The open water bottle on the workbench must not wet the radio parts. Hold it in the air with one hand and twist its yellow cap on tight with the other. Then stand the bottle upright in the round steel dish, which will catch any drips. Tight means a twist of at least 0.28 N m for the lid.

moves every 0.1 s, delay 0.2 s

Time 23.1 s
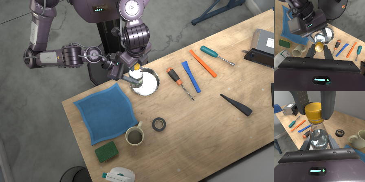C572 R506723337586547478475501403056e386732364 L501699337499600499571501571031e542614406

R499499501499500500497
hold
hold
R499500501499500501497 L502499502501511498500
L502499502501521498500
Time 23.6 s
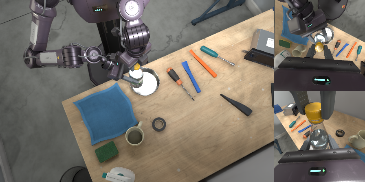C572 R506723337586546478475501403056e385732364 L501699337499600500571501571031e542614406

L501499503501516498500
hold
R499499502500498501500
hold
hold
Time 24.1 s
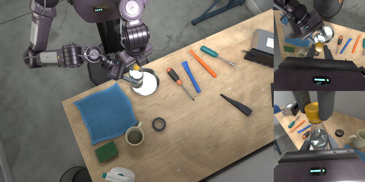C572 R506723336585546477473500404056e385732364 L501699337499600500583501556031e541613407

R499500501 L501499502501502498519
hold
hold
hold
hold
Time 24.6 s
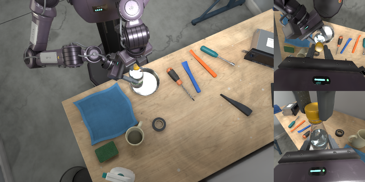C572 R506723336585547477474501404055e385732364 L501698337499600500583501556031e541613407

hold
hold
L500497502
L501493501
L504487500499500500500
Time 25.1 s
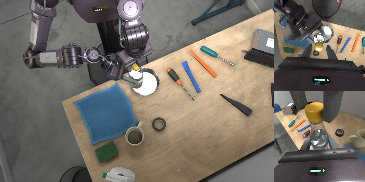C572 R505723336585547478475500403055e385731363 L502698338501600501584499555050e539613407

L509483498497500500500
R502498503500498500500 L520484495494500500500
R505499504500496500500 L532487491492500500500
R511500507500492499500 L540491487490500499500e520502511
R517502511500488499500 L543493485489500499500e518501513
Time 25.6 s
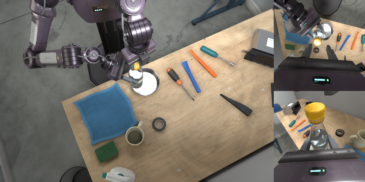C572 R506723337586547480477501403055e386731363 L508691335501600494584502555050e542611414

R519502513500487500500 L540495487489500499500e510498517
R517501513499487500500 L533496490491500499500e503496516
R511500509499490499500 L520496494494500499500e501498509
R504500504500495499500 L508498498496500499500e501500502
R500499502 L501499500e500501499
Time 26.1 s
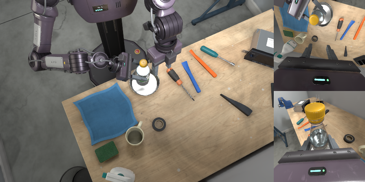C572 R514724342588547497497500400055e392731360 L527689328502597478584511554050e548611421

Le499500497
hold
L500499501
R499500501
R499504501
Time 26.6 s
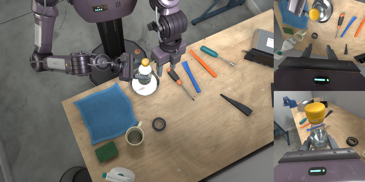C572 R516725342589546501501500400055e394731359 L529688327502597474584512553050e548610423

R499509501
R499516501
R499521501500500501500
R499518501
R499512501
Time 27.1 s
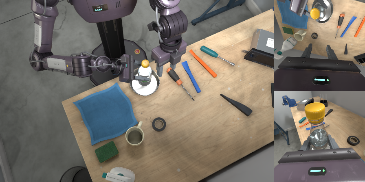C572 R516729342589546501501500400055e392733362 L530688327502597475584512553050e548610422

R499506501
R499503502
R499503501
hold
hold
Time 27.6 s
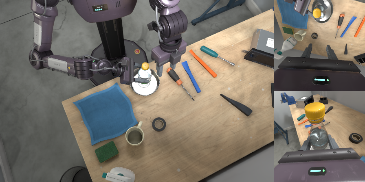C572 R516735343588547501501500400055e391734364 L529688327502597474584512553050e548610422

R499504501500500501540
R499504501500500501540
R499504500500500501540
R499504500500500501540
R499503500500500501540
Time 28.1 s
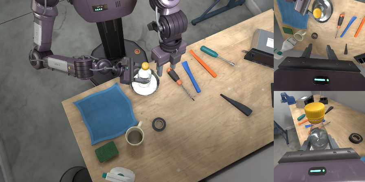C572 R516735343588547501501500400055e391734364 L529688327502597474584512553050e548610422

R500499501500500500528
R500499502
hold
R498499502
R496497501
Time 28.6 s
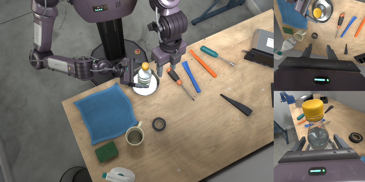C572 R516736342588547501501500400099e391734364 L530688327502597475584512553050e548610422

R490494500
R481489501
R471484501
R465479501e475490504
R465480501e475490506
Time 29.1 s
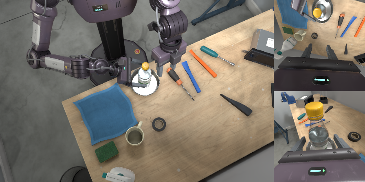C572 R511734342588547501501500400099e387733364 L530688327502597475584512553050e548610422

R469483501e477489505
R478488500
R488493500
R495496501
hold
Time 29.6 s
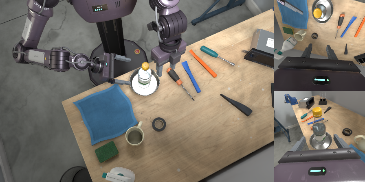C572 R494724342588547501501500400099e374727367 L529688327502597474584512553050e548611422

hold
hold
hold
hold
hold
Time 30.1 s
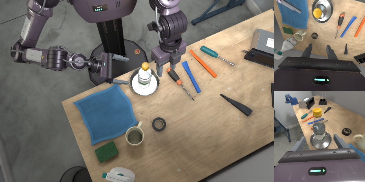C572 R493724342588547501501500400099e373726367 L529688327503597475584512553050e548611422

hold
hold
hold
hold
hold
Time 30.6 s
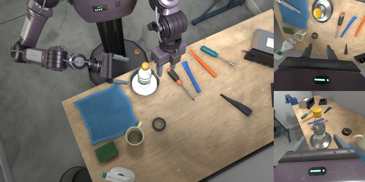C572 R493724342588547501501500400099e373726367 L529688327503597475584512553050e548611422

done
